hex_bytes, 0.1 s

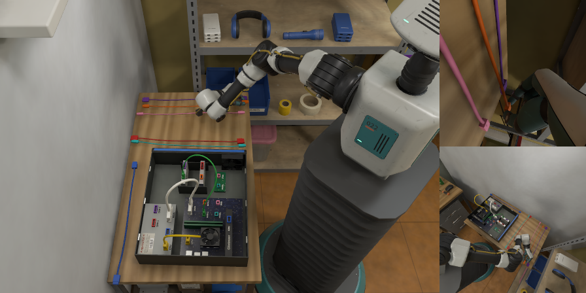R 97 1181 1118, 82 57 3, -2 -3 100, 4, tips 15 33 123, 16 60 125, 7 44 68, -10 42 60, -22 40 55. Base. Camera 1215, 0 81 59, 100 0 0

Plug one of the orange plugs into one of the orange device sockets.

7B281378880380D7FFFFF800800800800800800800800800800800800800800800800800800
